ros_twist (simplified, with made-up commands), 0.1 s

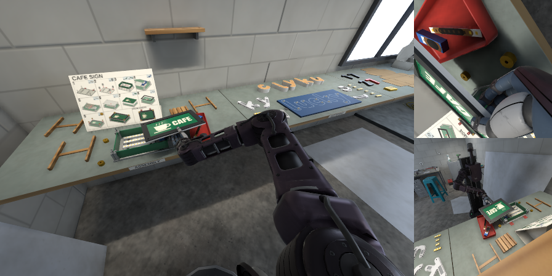R 640 -164 942, 96 1 29, 29 -12 -95, 5, tips 13 38 103, 18 56 104, 3 55 104, -10 52 101, -23 54 91. Base. Head -28 42. Camera 126 -41 1350, 66 -34 -67, -47 -89 0

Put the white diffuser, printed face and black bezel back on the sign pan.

twist: {linear: {x: 0.071, y: 0.209, z: 0.001}, angular: {x: 0.03, y: 0.11, z: -0.12}}
gripper: {position: 0.000}
thumb: {thumb_x: 0.000, thumb_y: 0.000, thumb_z: 0.000}
index: {index_x: 0.000, index_y: 0.000, index_z: 0.000}
middle: {middle_x: 0.000, middle_y: 0.000, middle_z: 0.000}
ring: {ring_x: 0.000, ring_y: 0.000, ring_z: 0.000}
little: {little_x: 0.000, little_y: 0.000, little_z: 0.000}
cmd_vel: {linear: {x: 0.000, y: 0.000}, angular: {z: 0.00}}
head: {pan: 0.00, tilt: 0.00}
